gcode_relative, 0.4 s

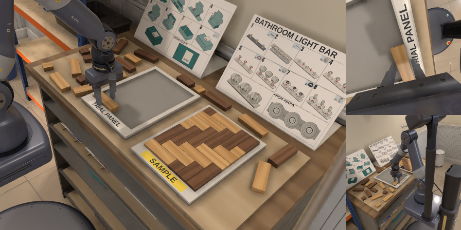R 387 -45 45, 0 0 -100, -100 2 0, 43. Base. Camera -100 -798 741, 56 51 -65, 72 -69 8

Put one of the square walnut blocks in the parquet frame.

G91 G1 X0.9 Y14.7 Z32.2
